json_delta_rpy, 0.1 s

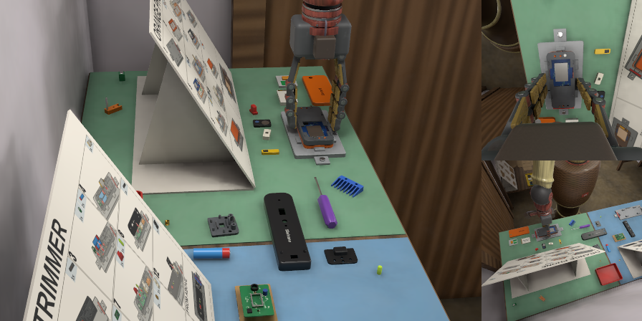R 355 -392 840, -1 1 -100, 97 -23 -1, 60. Base. Camera 839 571 1418, -29 -80 -53, -94 33 2

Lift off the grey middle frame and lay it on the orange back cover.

{"arm": {"grip": 0.32}}
